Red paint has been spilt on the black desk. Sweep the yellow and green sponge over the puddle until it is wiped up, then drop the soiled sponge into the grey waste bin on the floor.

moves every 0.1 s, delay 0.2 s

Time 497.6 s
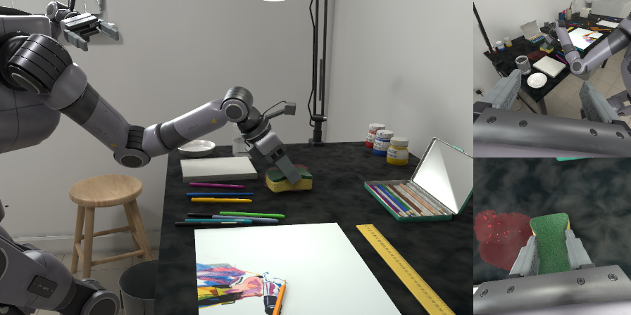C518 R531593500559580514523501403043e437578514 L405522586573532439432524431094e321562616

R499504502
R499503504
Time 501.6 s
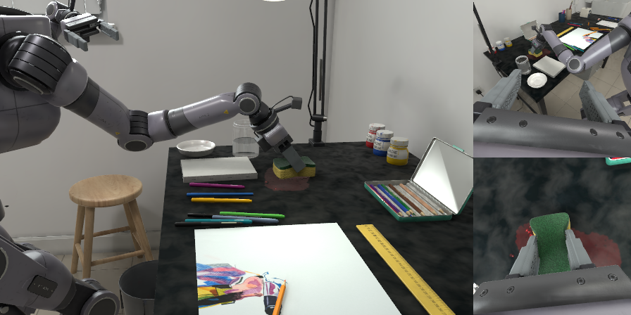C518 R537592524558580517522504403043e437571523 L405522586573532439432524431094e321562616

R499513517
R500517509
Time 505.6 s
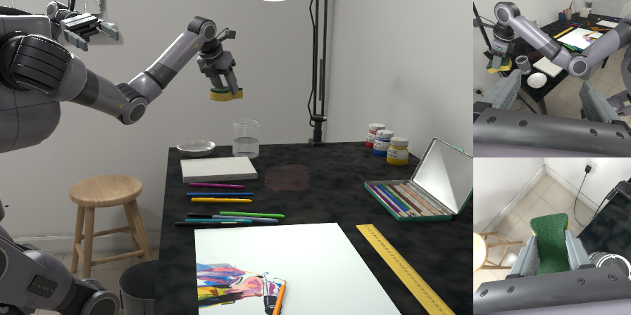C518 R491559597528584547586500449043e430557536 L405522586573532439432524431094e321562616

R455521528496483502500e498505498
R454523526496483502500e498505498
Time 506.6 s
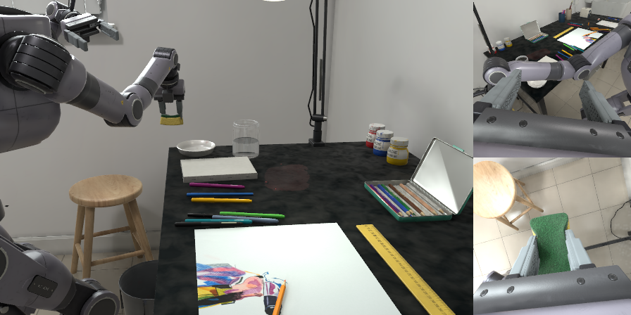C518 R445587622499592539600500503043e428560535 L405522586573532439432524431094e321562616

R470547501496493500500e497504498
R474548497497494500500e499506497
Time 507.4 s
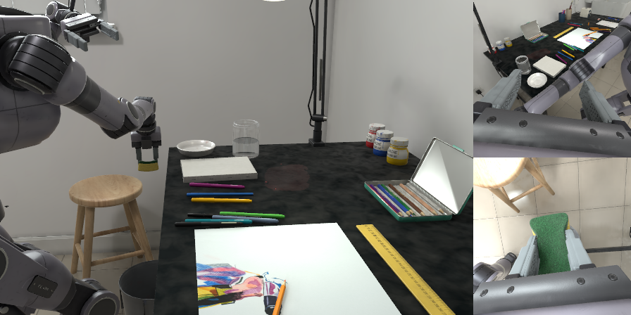C518 R424628619495596528598500519043e425565533 L405522586573532439432524431094e321562616

R501550474
R503548473499500500500
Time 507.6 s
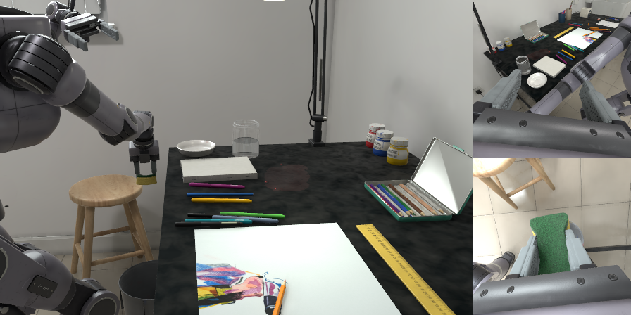C518 R423638615495596526598500519043e424568531 L405522586573532439432524431094e321562616

R505547471499501500500
R507545471
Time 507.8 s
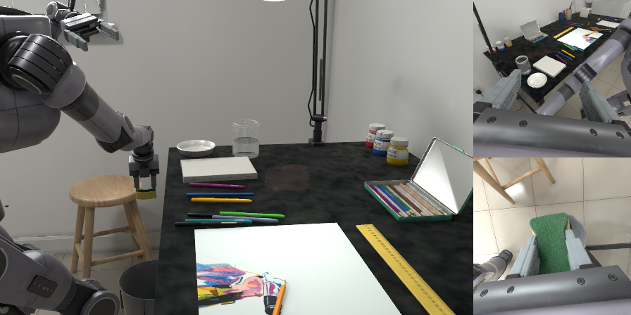C518 R424649609495597526598500519043e423573528 L405522586573532439432524431094e321562616

R508542471
R507537474
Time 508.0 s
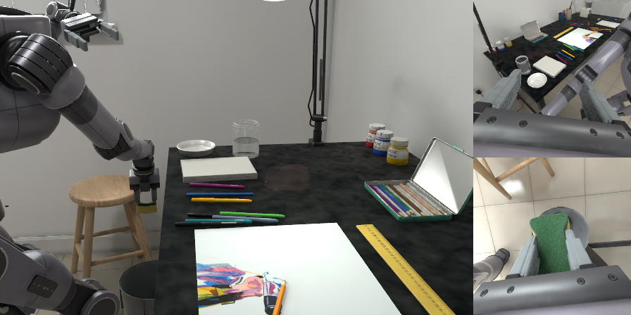C518 R425659603495597525598500518043e423576524 L405522586573532439432524431094e321562616

R505528480
R505520485
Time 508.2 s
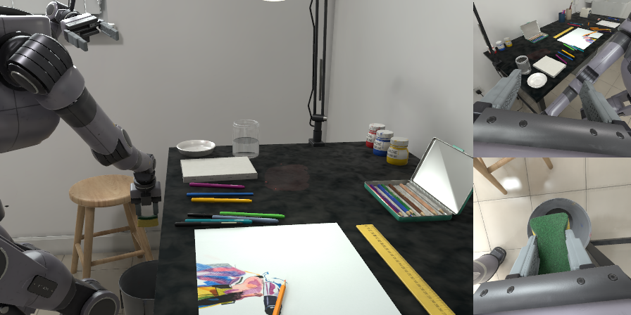C518 R426667598495597525598500518043e422579521 L405522586573532439432524431094e321562616

R503510492
hold
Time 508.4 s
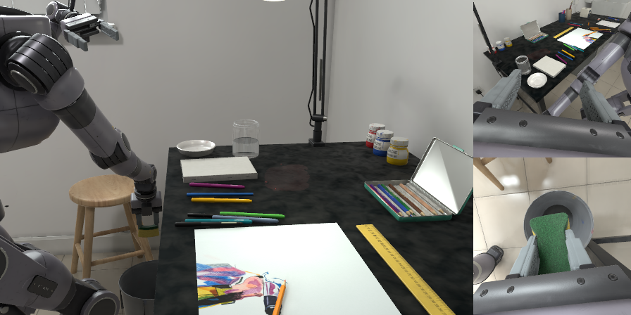C518 R427673594495597525598500518043e422581520 L405522586573532439432524431094e321562616

hold
hold
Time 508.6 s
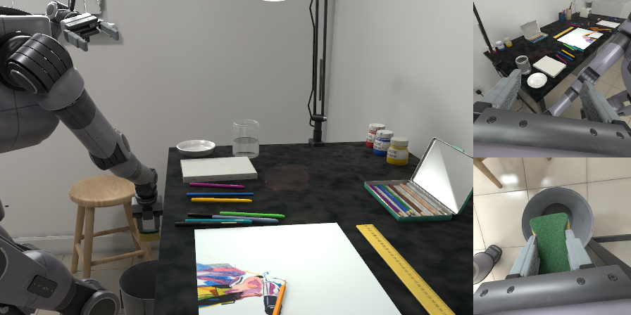C518 R428675592495597525598500518043e422581519 L405522586573532439432524431094e321562616

R500500500500500500540
R500500500500500500540
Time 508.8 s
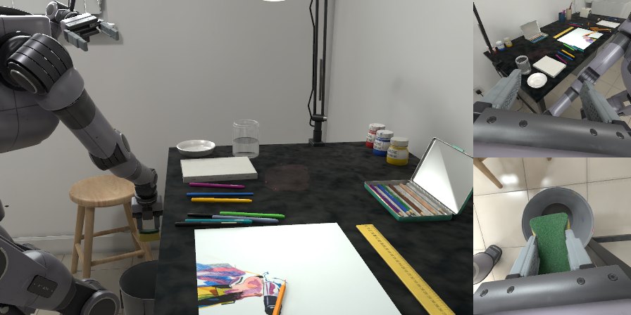C518 R428675592495597525598500518043e422581519 L405522586573532439432524431094e321562616

R500500500500500500540
R500500500500500500540
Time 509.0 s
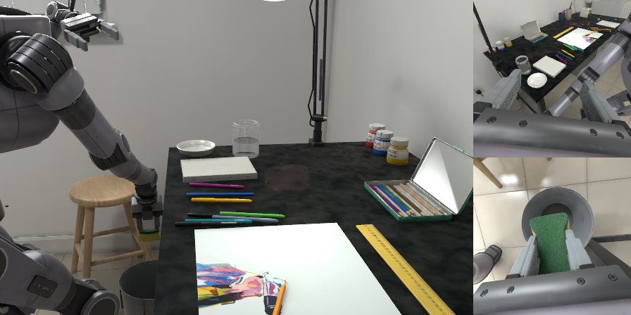C518 R428675592495597525598500518043e422581519 L405522586573532439432524431094e321562616

R500500501500500500540
R500500501500500500534
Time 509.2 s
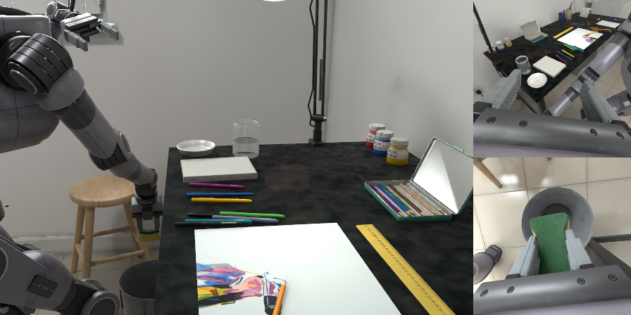C518 R428675592495597525598500518045e422581519 L405522586573532439432524431094e321562616

hold
hold
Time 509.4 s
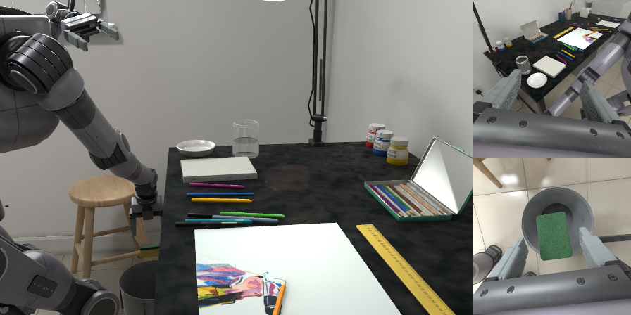C518 R428675592495597525598500518083e421581519 L405522586573532439432524431094e321562616

hold
hold
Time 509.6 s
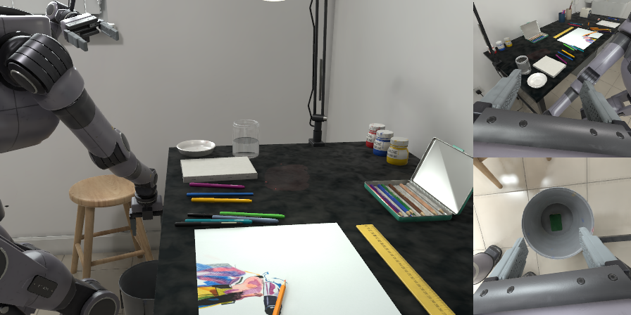C518 R428675592495597525598500518092e421581520 L405522586573532439432524431094e321562616

R499495503
R498488508
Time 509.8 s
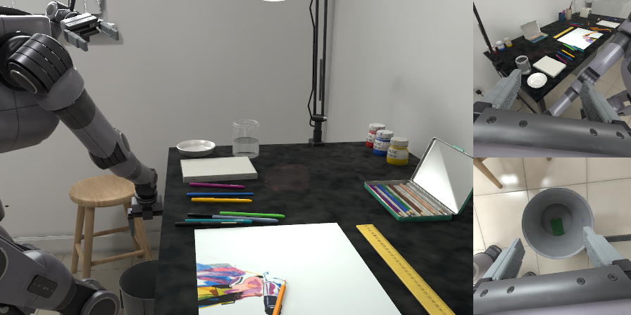C518 R428675592495597525598500518094e421581520 L405522586573532439432524431094e321562616

R496479515
R494470521
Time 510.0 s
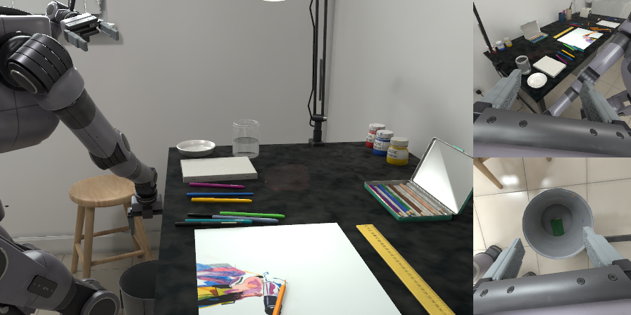C518 R427673593495597525598500518094e421581519 L405522586573532439432524431094e321562616

R492464526
R493461527
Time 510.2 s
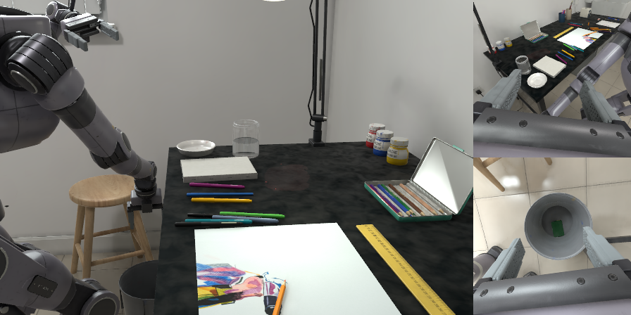C518 R427668597495597525598500518094e422581520 L405522586573532439432524431094e321562616

R494461525
R496463523501499500500e504486512
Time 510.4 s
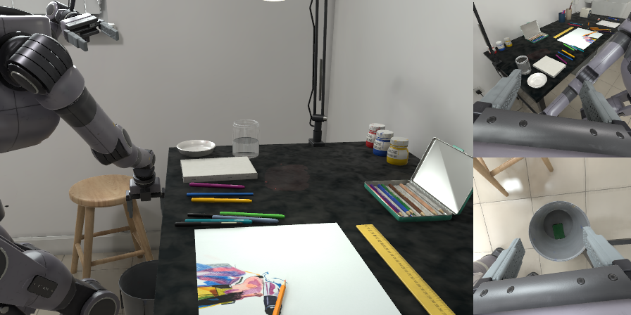C518 R425661602495597525598500518094e422579522 L405522586573532439432524431094e321562616

R497469519
R498476514
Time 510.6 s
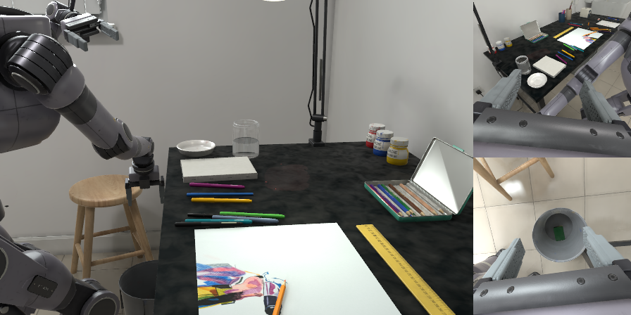C518 R424652607495597525598500518094e422576525 L405522586573532439432524431094e321562616

R498484509
hold
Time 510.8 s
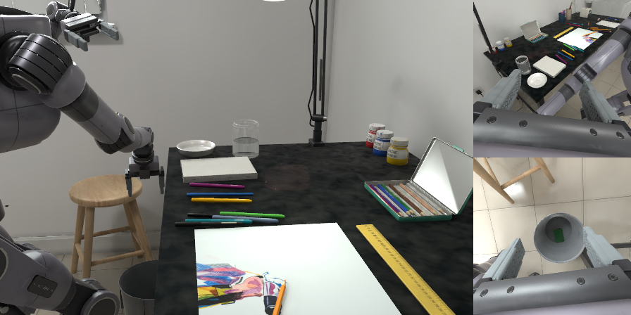C518 R423646611495597526598500519094e423573527 L405522586573532439432524431094e321562616

hold
hold
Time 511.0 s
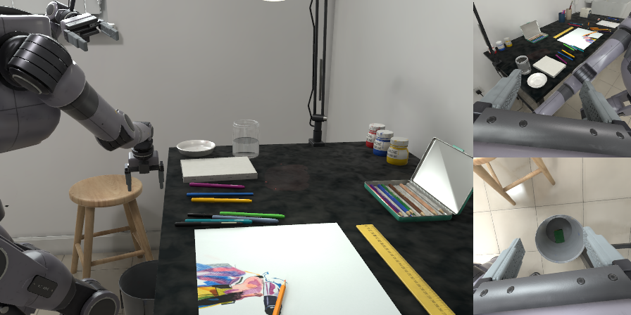C518 R423643613495596526598500519094e423572528 L405522586573532439432524431094e321562616

hold
hold
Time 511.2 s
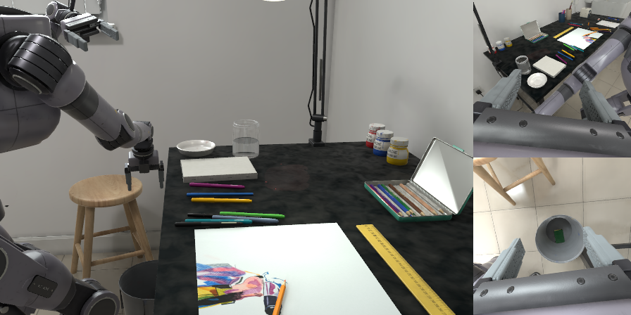C518 R423643613495597526598500519094e423571529 L405522586573532439432524431094e321562616

hold
hold
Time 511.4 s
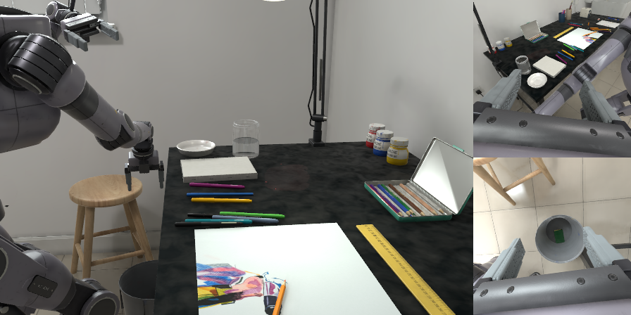C518 R423643613495597526598500519094e423572529 L405522586573532439432524431094e321562616

hold
hold
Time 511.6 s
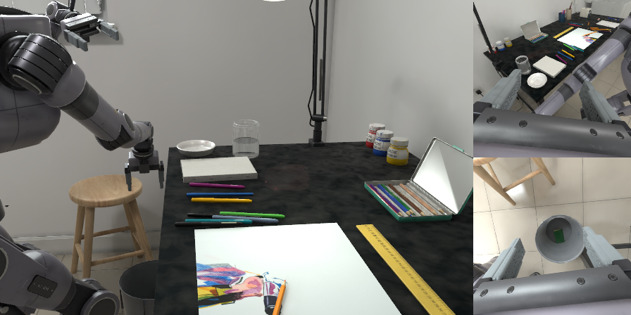C518 R423643613495596526598500519094e423572529 L405522586573532439432524431094e321562616

hold
hold
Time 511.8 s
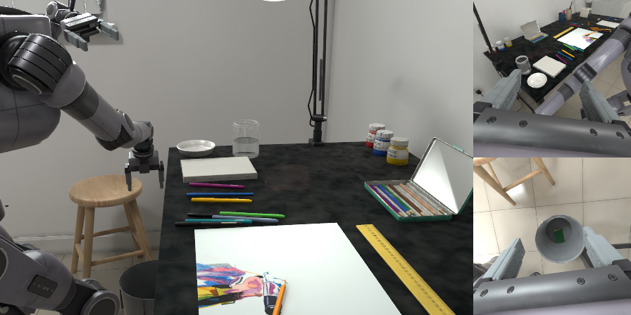C518 R423643613495596526598500519094e423572529 L405522586573532439432524431094e321562616

hold
hold
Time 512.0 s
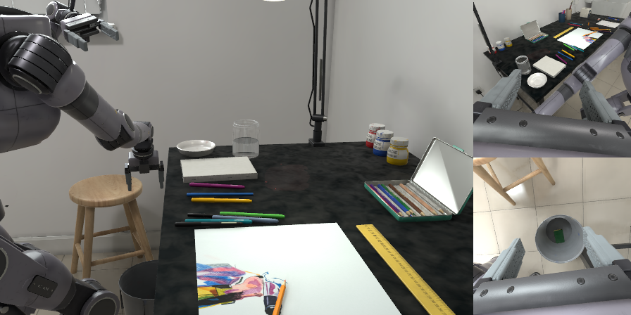C518 R423643612495596526598500519094e423572528 L405522586573532439432524431094e321562616

hold
hold
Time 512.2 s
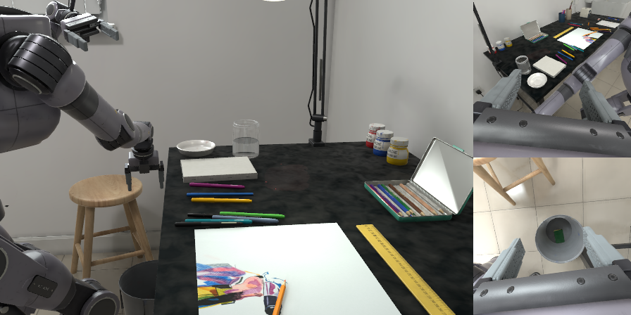C518 R423643612495597526598500519094e423572528 L405522586573532439432524431094e321562616

hold
hold
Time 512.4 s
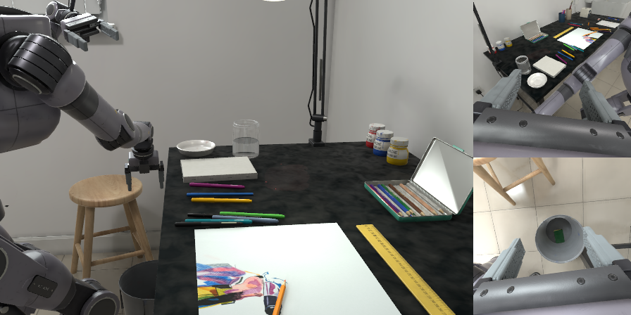C518 R423643612495597526598500519094e423572528 L405522586573532439432524431094e321562616

done
